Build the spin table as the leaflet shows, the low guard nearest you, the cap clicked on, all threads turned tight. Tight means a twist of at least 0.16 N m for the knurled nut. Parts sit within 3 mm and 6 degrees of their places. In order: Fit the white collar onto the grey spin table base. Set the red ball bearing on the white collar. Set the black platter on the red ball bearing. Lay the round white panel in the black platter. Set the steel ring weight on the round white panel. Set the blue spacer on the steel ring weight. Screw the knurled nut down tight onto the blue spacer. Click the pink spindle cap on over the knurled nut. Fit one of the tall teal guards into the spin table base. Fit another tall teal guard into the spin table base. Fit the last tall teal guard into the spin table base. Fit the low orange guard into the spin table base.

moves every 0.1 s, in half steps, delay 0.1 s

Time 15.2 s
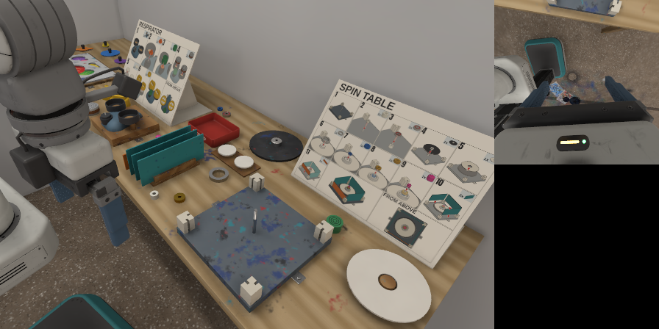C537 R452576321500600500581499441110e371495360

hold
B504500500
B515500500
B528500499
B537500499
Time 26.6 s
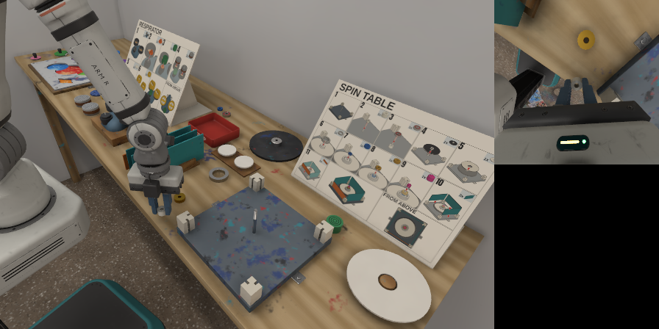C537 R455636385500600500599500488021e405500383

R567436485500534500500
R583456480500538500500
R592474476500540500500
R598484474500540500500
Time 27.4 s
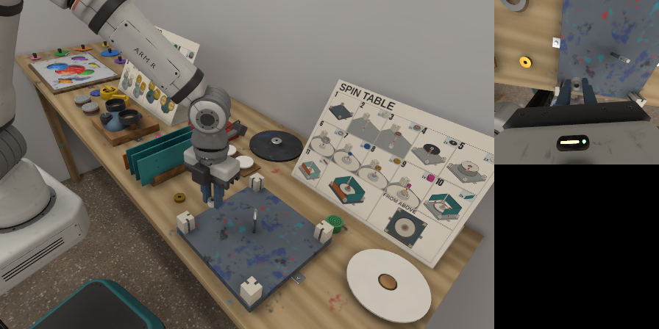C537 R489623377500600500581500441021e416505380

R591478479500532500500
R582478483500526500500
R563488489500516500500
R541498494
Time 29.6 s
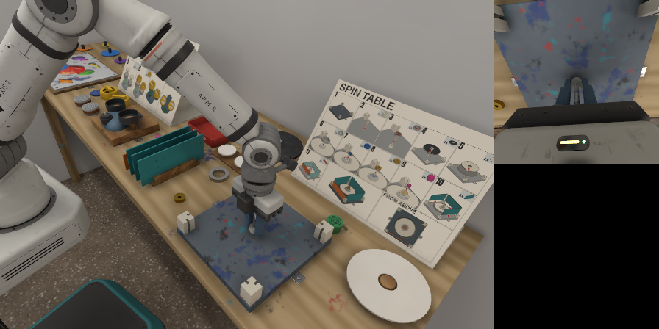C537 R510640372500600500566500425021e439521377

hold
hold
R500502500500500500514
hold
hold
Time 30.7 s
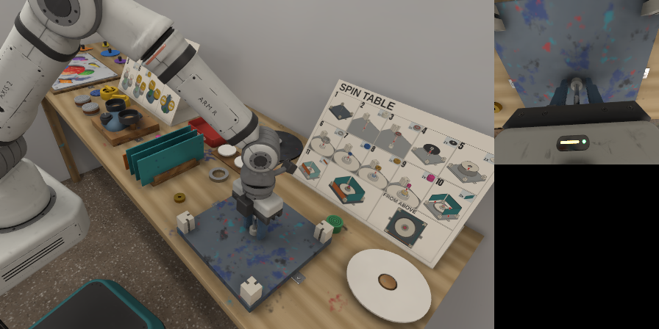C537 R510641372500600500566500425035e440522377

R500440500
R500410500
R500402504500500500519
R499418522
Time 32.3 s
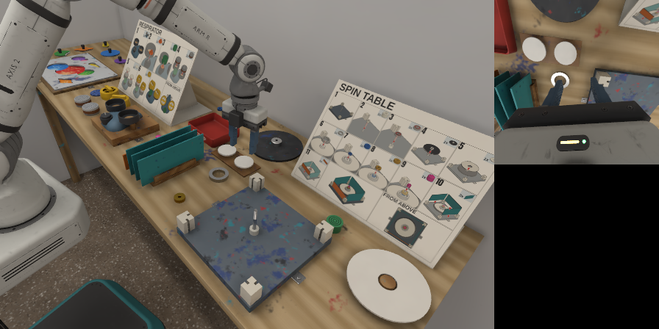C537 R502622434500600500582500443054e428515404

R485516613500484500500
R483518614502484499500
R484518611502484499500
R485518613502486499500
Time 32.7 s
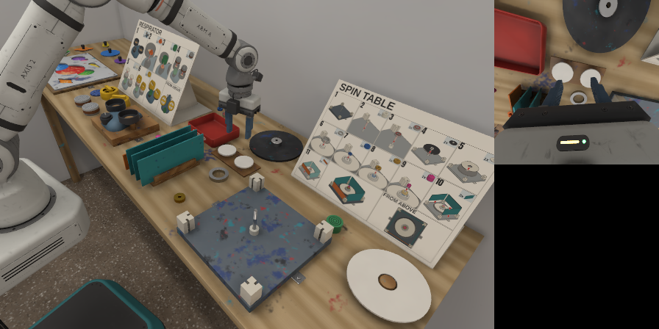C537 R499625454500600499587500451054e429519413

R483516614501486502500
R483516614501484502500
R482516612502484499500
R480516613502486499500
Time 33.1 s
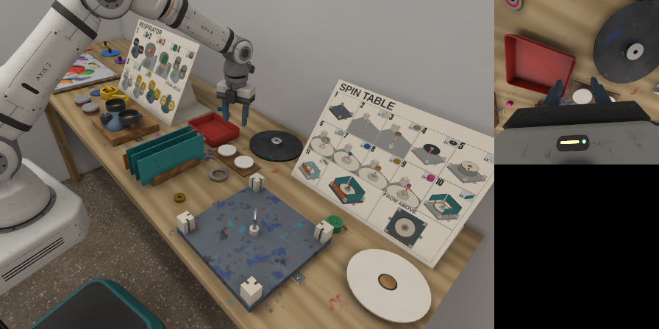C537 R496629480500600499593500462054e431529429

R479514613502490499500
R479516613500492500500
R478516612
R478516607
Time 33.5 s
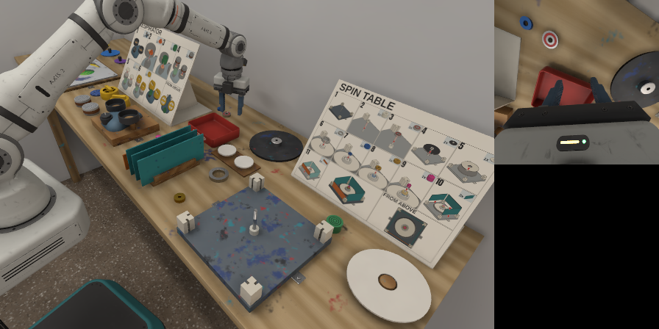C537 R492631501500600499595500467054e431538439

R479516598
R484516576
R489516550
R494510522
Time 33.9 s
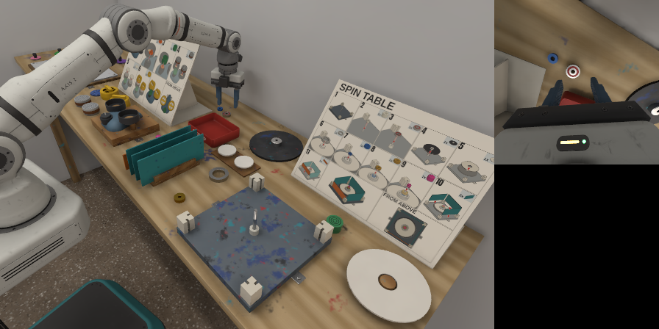C537 R488635520500600499595500468054e430554452

hold
R500498500
hold
hold
hold
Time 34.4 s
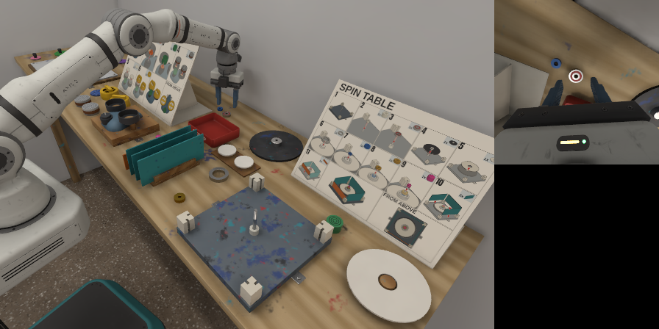C537 R488636521500600499595500468054e430554452

R498522501500500500492
R498544501
R497552499
R500540500
R499522498
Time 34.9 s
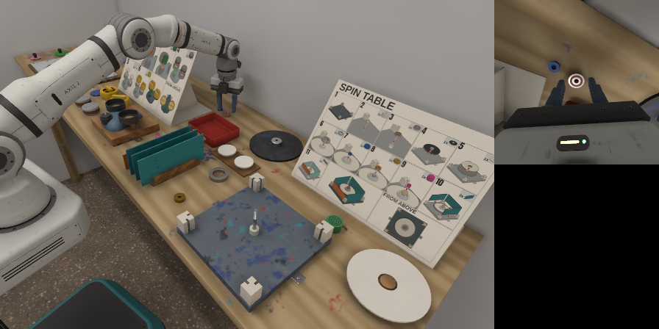C537 R488643521500600499595500468046e431558453

hold
hold
R500498500502500499460
R500500500500500500460
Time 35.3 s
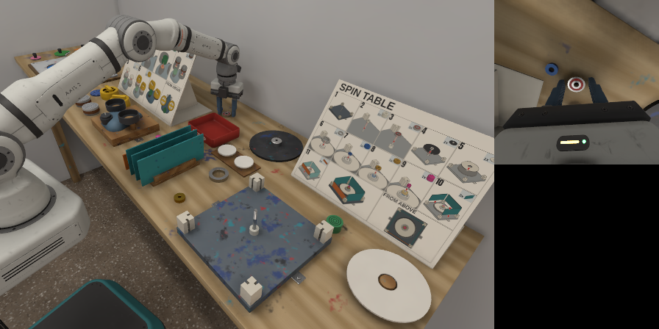C537 R488645521500600500595500468046e431558453

R500500500500500500460
R498500501500500500460
hold
hold
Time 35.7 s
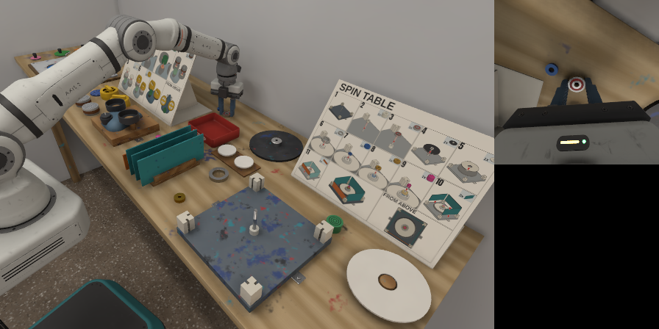C537 R488645521500600500595500468032e431558453

hold
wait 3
R500476496
R502452488
R506436463
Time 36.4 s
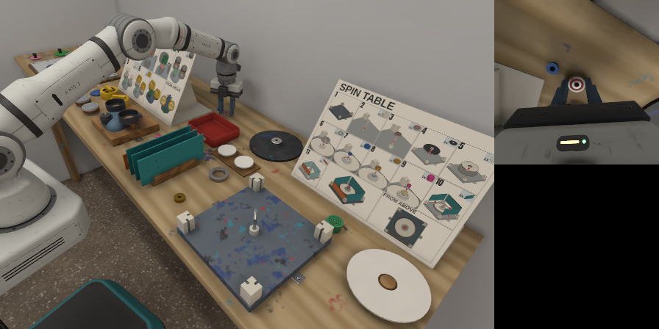C537 R488641520500600500595500468032e431555452

R509442435
R514454409
R514466394
R513476388
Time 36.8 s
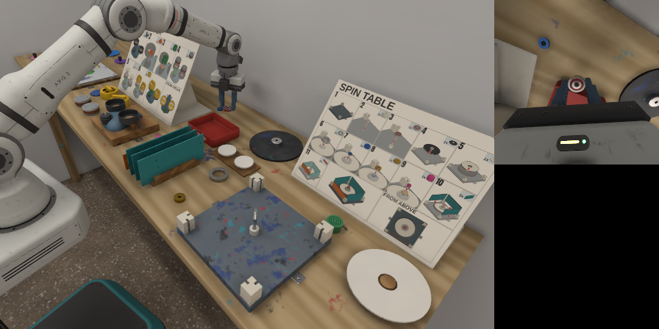C537 R490632504500600500595500468032e430539442

R515482387498504501500
R517488386498508501500
R517490386500512500500
R518490388500514500500
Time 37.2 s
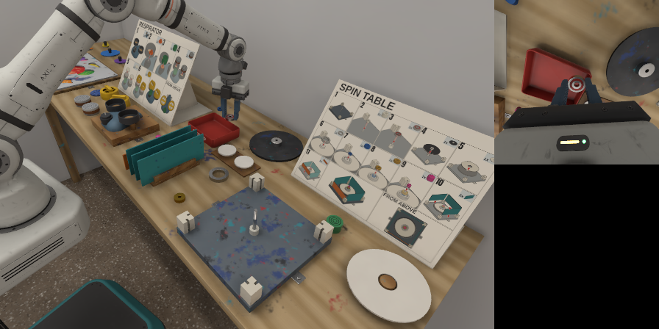C537 R493629480500600500593500463032e429527428

R518490388500516500500
R520492387498516501500
R520492387498516501500
R520490387498516501500
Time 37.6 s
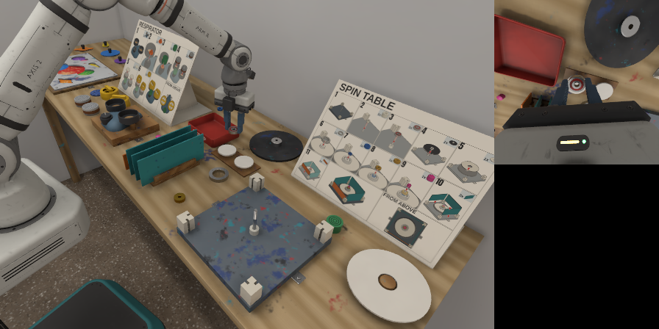C537 R497627457500600500588500453032e429520416

R520490387500516500500
R521490387500516500500
R520490387498516501500
R522488388497516499500
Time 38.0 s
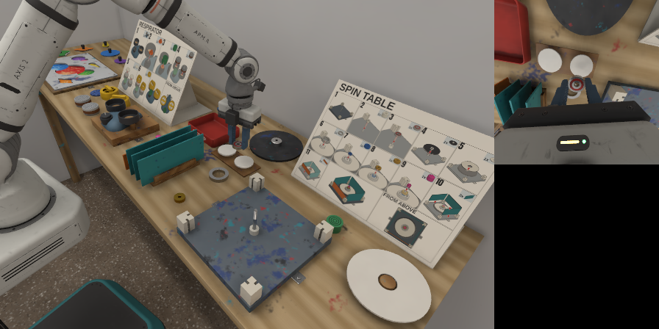C537 R501625434499600500582501443032e429516405

R520490389497516499500
R520488389500516500500
R520488387500516500500
R520486387500516500500
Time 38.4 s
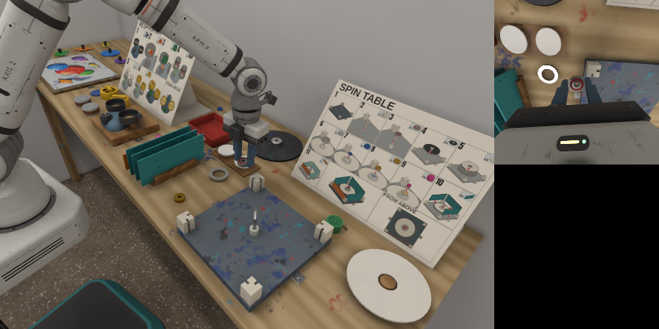C537 R504623414500600500576501435032e429514397

R518486388498516501500
R518484388498514501500
R516486389499512498500
R515488398499508498500
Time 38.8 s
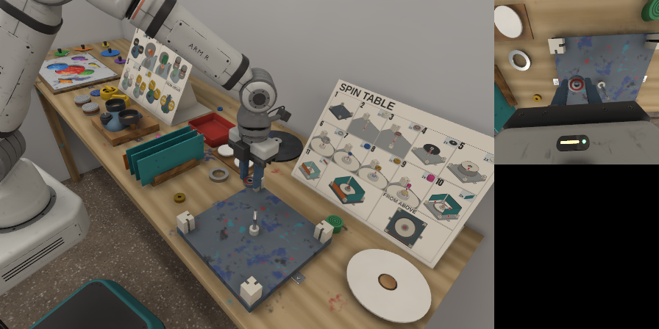C537 R508621390499600500569501427032e430513387

R514492409500506500500
R511498434
R505502456
R500502480
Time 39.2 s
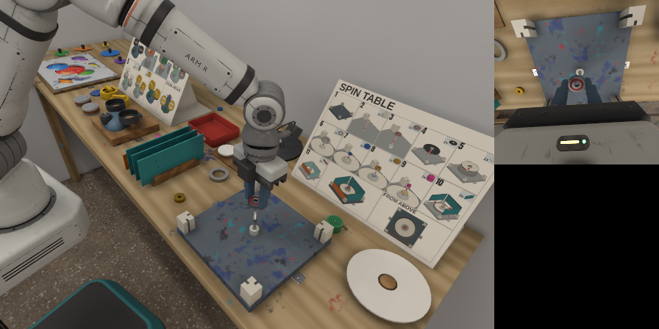C537 R510620373500600501566501425032e431514378

hold
hold
hold
R500500500
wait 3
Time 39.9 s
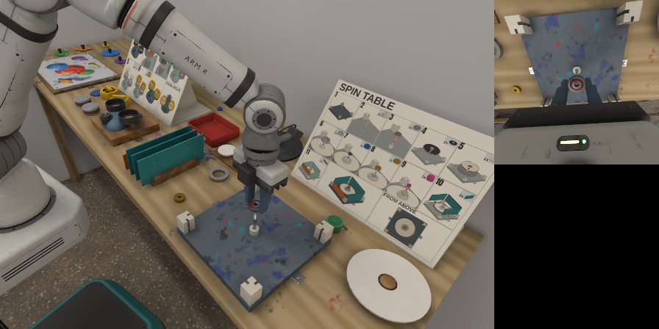C537 R510620372500600500566500425032e431514377

R500510500
R503520501
R503534501
R501544502
R500556500
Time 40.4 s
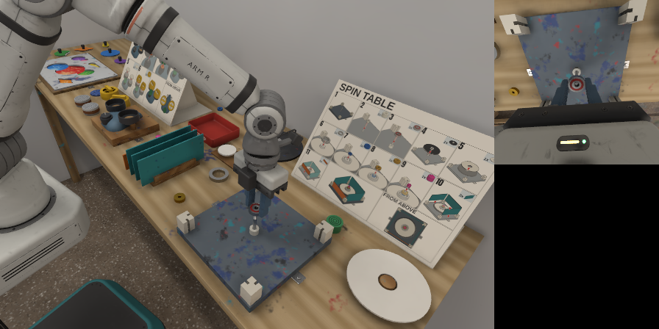C537 R510625372500600500566501425032e434516377

R500562500
R500552500
R501536502
R500516500
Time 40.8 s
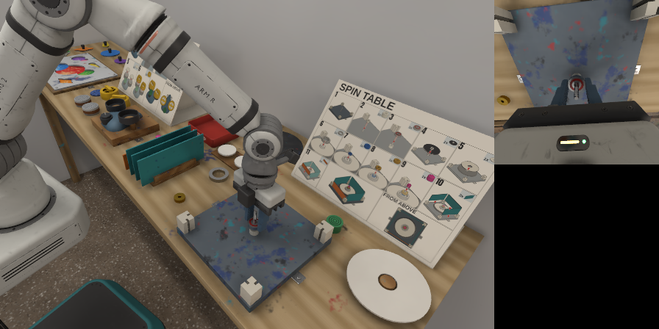C537 R511635372499600500566501425032e438520377

R500506500
hold
hold
R500502500498500501515
hold
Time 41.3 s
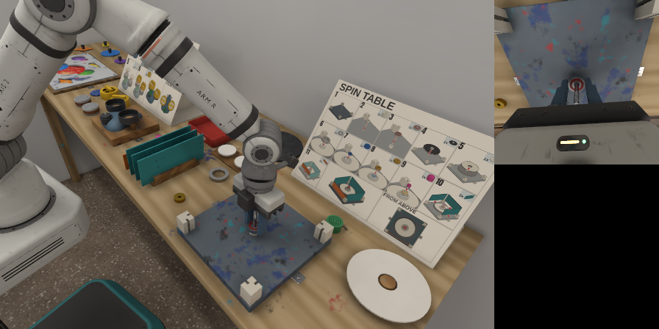C537 R511637372500600500566500425032e439521377

R500502500500500500500
hold
R500498500
hold
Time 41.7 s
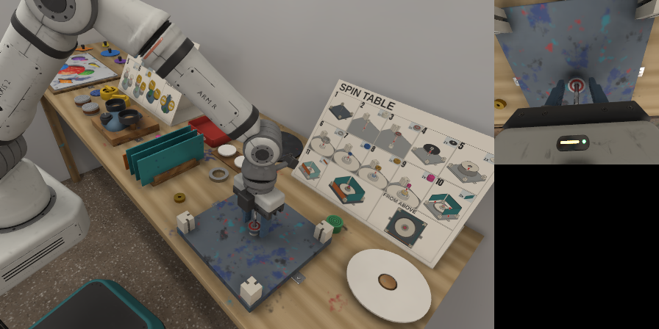C537 R511638372500600500566500425047e439521377

hold
hold
R500474500
R500446500500500500509
R501418502
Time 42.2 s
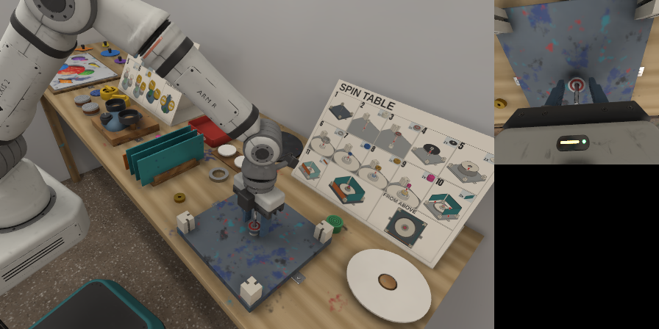C537 R511634372500600500566500425047e436519377

R502412506
R507428527
R512454554
R518480584
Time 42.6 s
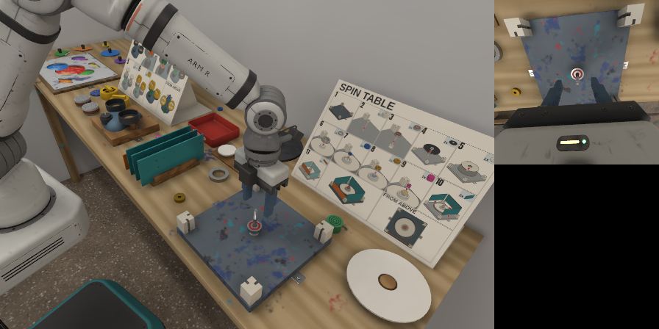C537 R511619376500600500566500425056e431514380

R522496599
R524506607
R524512607
R524516607
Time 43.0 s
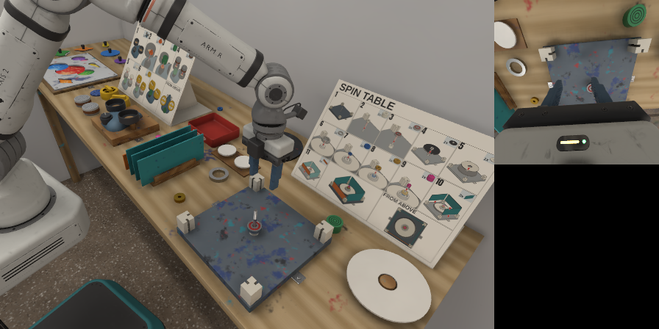C537 R516617393500600500566500425056e434516387

R524516607
R524518607
R526518606
R527520606
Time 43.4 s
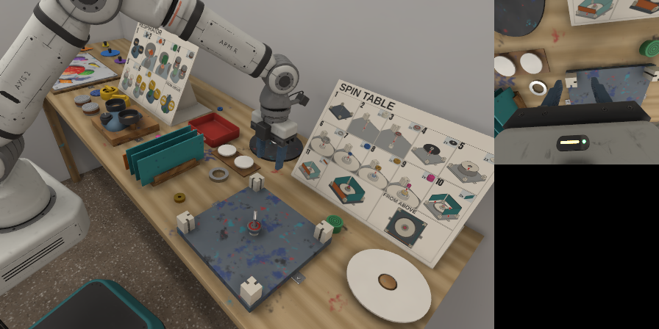C537 R521621416499600500566500425056e439523397

R527520606
R526520606
R524518607
R519518607
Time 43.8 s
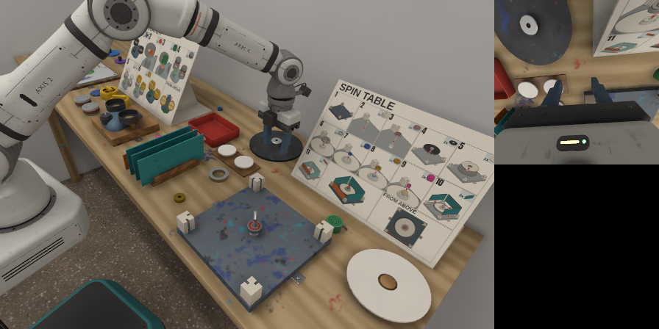C537 R527625440499600500566500425056e447536411

R517518606
R515518602
R514518594
R509518572
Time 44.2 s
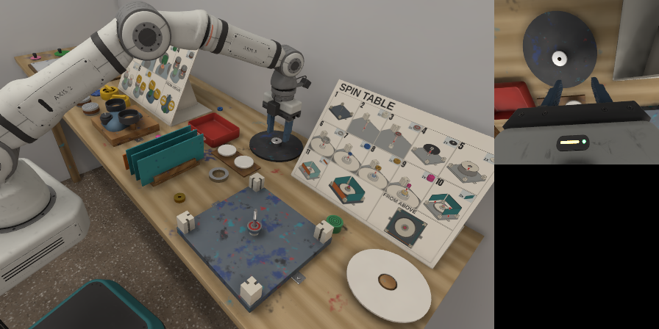C537 R531629462499600500566500425056e451550423

R505516548
R502510521
R501504506
hold
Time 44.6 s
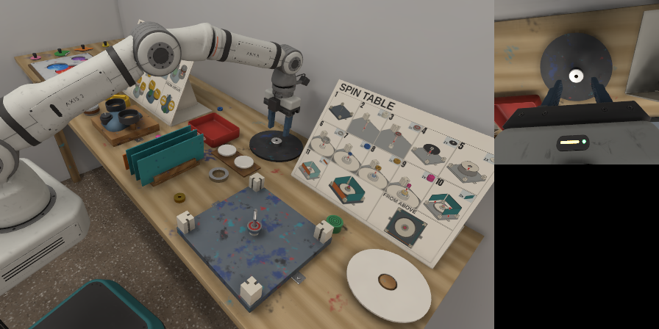C537 R532632470500600500566500425056e452556426

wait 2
R499516498500500500492
R497532499
R497544499
R498544501
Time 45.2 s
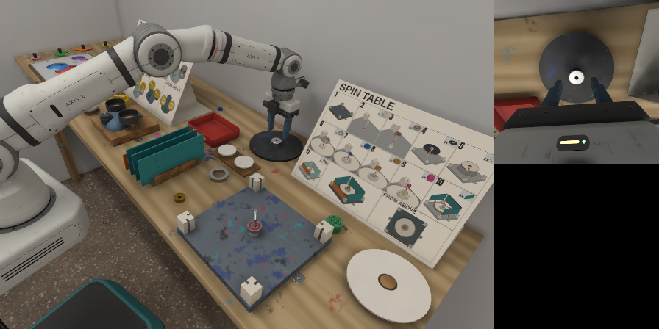C537 R532635470499600500566500425056e453556426

R498538501
R500528500
hold
R499504498
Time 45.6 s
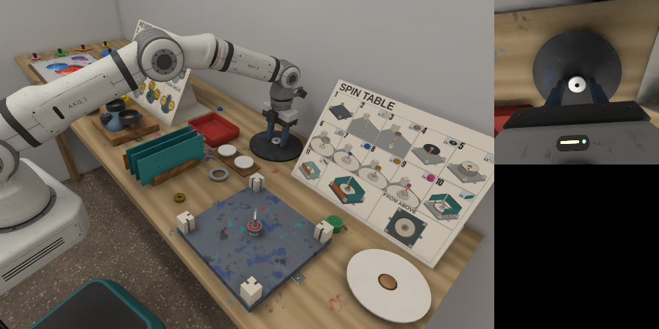C537 R531643470499600500566500425048e454560427

hold
R500500500500500500460
R500500500500500500460
R500500500500500500460
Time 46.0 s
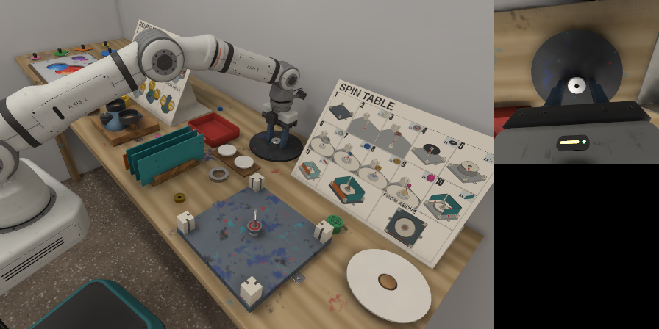C537 R531643470500600500566500425048e454559427

R500498500500500500460
R500498500500500500490
R500498500500500500490
R500498500500500500490
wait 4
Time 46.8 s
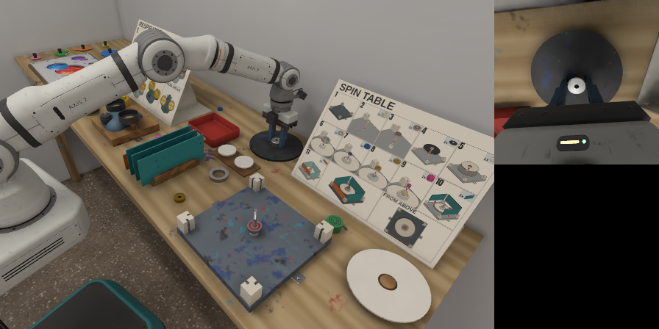C537 R532644470500600500566500425036e454560427

hold
hold
hold
R497496499
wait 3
R499470498
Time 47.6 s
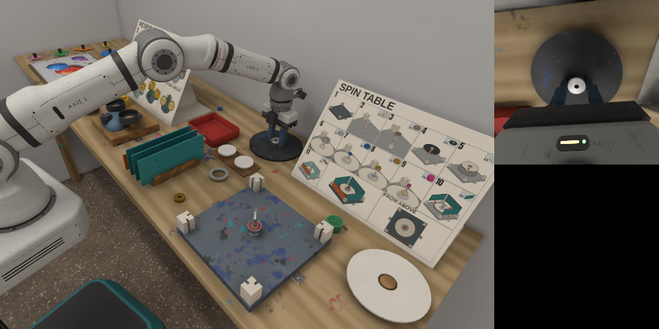C537 R531643470500600500566500425036e453559427

R499438494
R493408479
R487402458
R476414432
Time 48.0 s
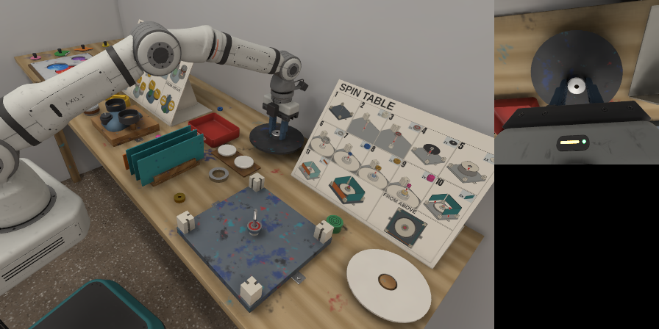C537 R530631467500600500566500425036e450549423

R469436411
R465462397
R465478391
R465490387
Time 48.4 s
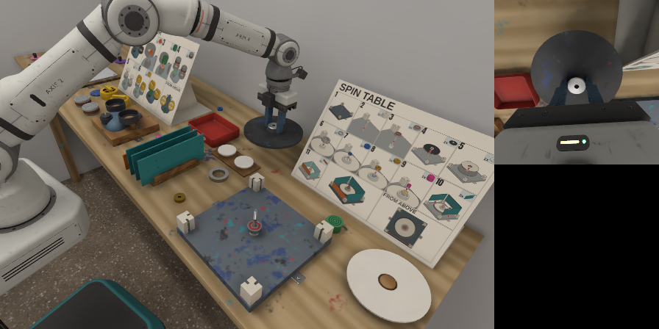C537 R524620449500600500566500425036e442531412

R467494386
R469494385
R471492386
R474488387
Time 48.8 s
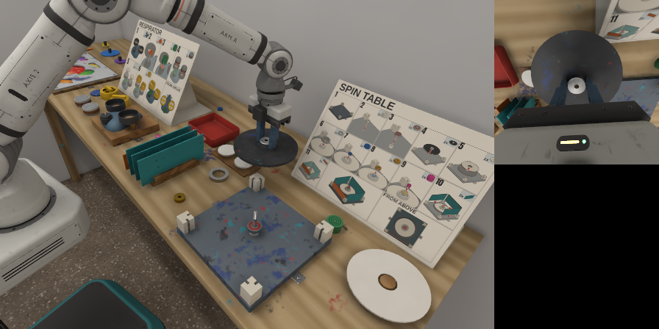C537 R518619429500600500566500425036e437522403

R478484386
R482480386
R486480384
R488484384
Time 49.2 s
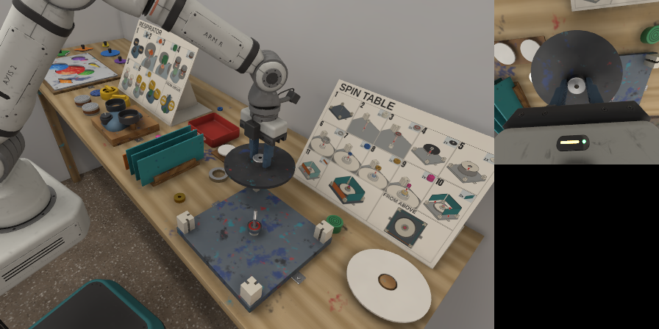C537 R513616405500600500566500425036e432515392

R490488385
R494496394
R495506406
R498516434
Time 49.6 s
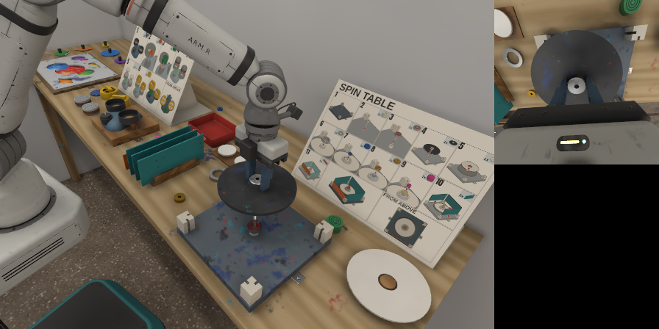C537 R511614380500600500566500425036e429513380

R498516460
R499510483
hold
hold
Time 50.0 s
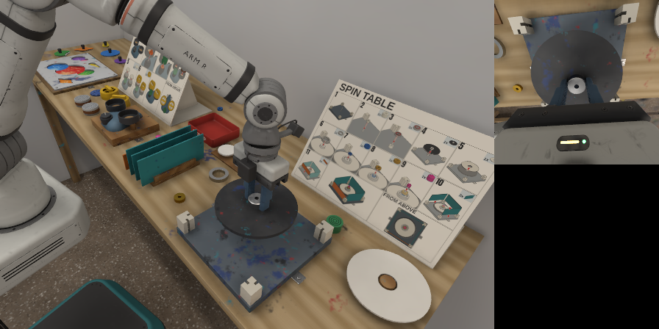C537 R510618372500600500566500425036e430514378

hold
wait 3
R500506500
R498516501
R499528503
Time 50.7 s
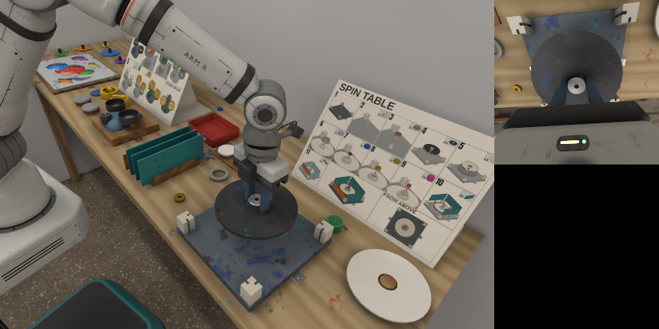C537 R510619372500600500566500425036e430514378

R501536502
R500548500
R500554500
R500546500
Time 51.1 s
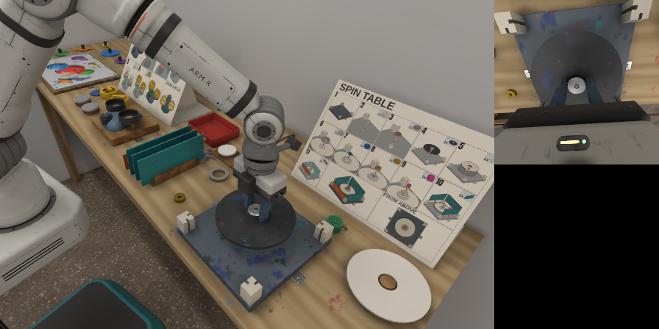C537 R510629372499600500566500425036e435517377

R500530500
R498512501
hold
R500498500
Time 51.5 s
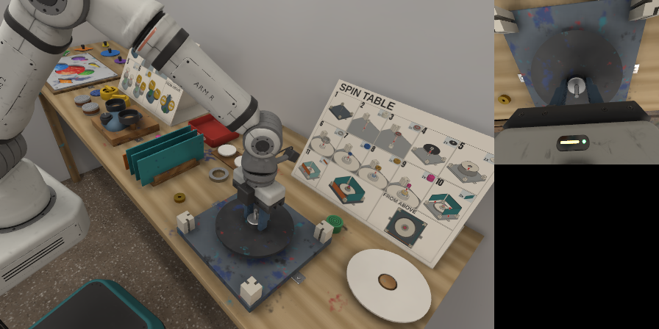C537 R510633372500600500566500425036e437519377

hold
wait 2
R500500500500500500513
R500498500
hold
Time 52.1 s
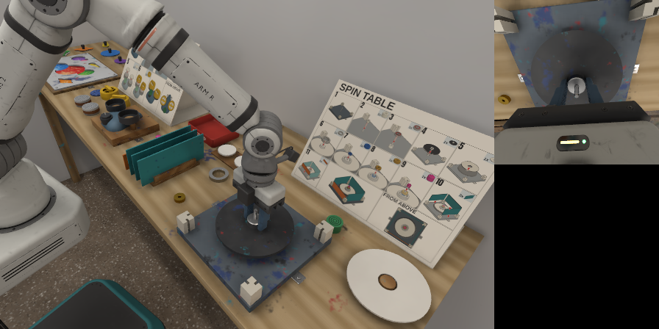C537 R510633372500600500566500425043e437519377

hold
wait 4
R500502500
hold
hold
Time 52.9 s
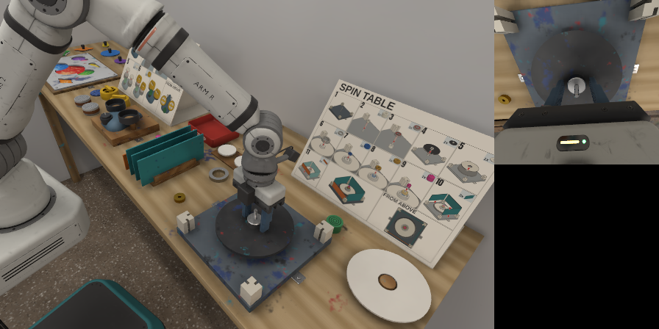C537 R510633372500600500566500425049e437519377

hold
R500472500
R500444500499500498527
R503426501497494493500
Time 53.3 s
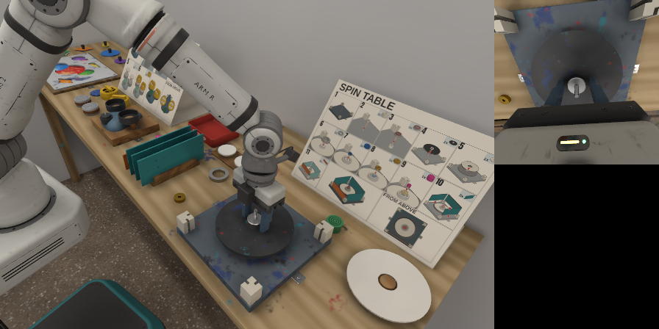C537 R510632372499600500566500425049e436518377

R508428503492490486500
R517442508487484479500
R523458514485480474500
R530472520486476473500
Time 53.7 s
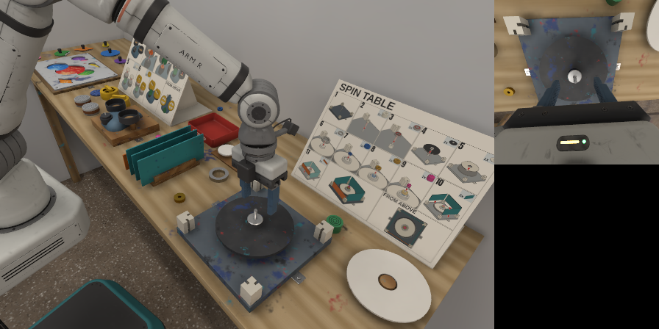C537 R513617373511599494571487431075e426511380

R537482526486474473500
R544490527487472475500
R549498529487472475500
R552506521487472475500
